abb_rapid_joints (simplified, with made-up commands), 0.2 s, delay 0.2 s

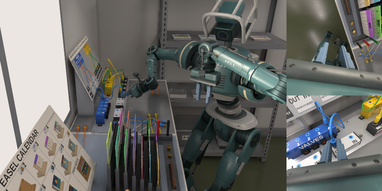R joints 24 82 -57 136 5 -99 -66, 363 -453 106, 50 -71 -50, -81 -58 1, 14. L joints 114 47 -81 121 118 -104 -82, 331 165 322, 0 1 -100, 34 -94 -1, 32. Torso joints 380. Base. Camera 1121 914 807, -50 -76 -41, -84 54 2
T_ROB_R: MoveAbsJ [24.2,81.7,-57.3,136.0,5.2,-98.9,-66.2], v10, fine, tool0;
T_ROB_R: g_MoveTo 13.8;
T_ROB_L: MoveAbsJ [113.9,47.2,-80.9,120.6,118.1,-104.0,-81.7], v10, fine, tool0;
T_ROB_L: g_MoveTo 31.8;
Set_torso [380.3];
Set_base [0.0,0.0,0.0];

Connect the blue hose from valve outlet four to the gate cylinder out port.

T_ROB_R: MoveAbsJ [22.7,81.6,-58.4,129.0,1.0,-92.1,-64.5], v150, fine, tool0;
T_ROB_R: g_MoveTo 6.8;
